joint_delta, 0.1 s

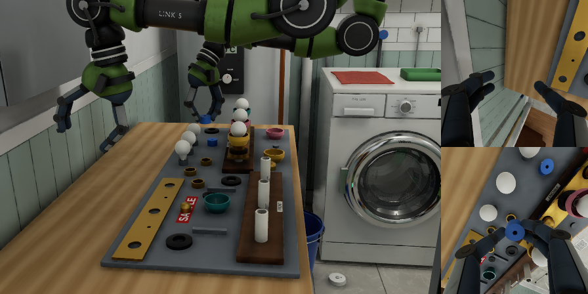R joints 4 8 89 29 -69 132, 571 -207 148, 0 0 -100, -76 -65 0, 23, tips 0 -21 145, 12 19 147, -12 19 146. L joints 0 37 61 0 -108 0, 726 222 225, 48 0 -88, -88 0 -48, 66, tips 0 42 146, 12 -41 147, -12 -41 147. Torso joints 749. Base. Camera 373 971 470, 12 -94 -33, -99 -13 -1

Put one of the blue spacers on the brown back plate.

R429459548483511544485t500510497i500492498m500492498 L500500500500500500501t500501500i500499500m500499500 B500500500
